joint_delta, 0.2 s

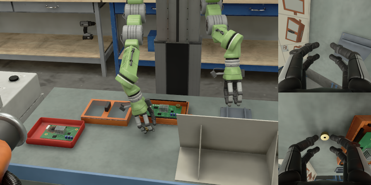R joints -7 28 32 24 50 -98 -147, 618 -44 26, -1 34 -94, -100 -2 0, 29, tips 19 -23 147, 18 22 146, -18 22 146, -18 -22 146. L joints 13 -30 90 44 30 -98 28, 549 302 140, 37 8 -93, -91 -18 -37, 27, tips 18 21 146, 18 -21 147, -18 -21 147, -18 21 146. Torso joints 802. Base. Camera 1821 212 917, -84 -20 -50, -21 98 -5

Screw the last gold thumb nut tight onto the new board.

R500501494501496508495500t500501500i500500500m500500500r500500500 L500500500500500500500501t500499500i500500500m500500500r500500500 B500500500
